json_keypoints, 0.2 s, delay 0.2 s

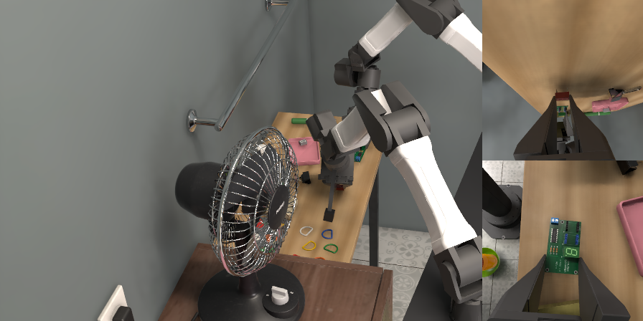R 471 -285 755, -4 49 -87, 100 8 0, 45. L 447 -89 765, 18 -67 -72, 97 26 0, 18. Camera -101 1293 1906, 41 -71 -57, -89 -44 -10
{"right": {"points": [476.0, -342.9, 859.3, 439.1, -287.0, 754.6, 503.6, -282.0, 754.6]}, "left": {"points": [425.9, -9.2, 852.0, 465.8, -84.5, 765.4, 429.1, -94.1, 765.3]}}

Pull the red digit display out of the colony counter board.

{"right": {"points": [476.9, -343.3, 859.8, 432.1, -288.2, 754.7, 513.6, -281.8, 755.2]}, "left": {"points": [425.8, -9.1, 852.1, 464.2, -84.8, 765.5, 430.6, -93.6, 765.3]}}
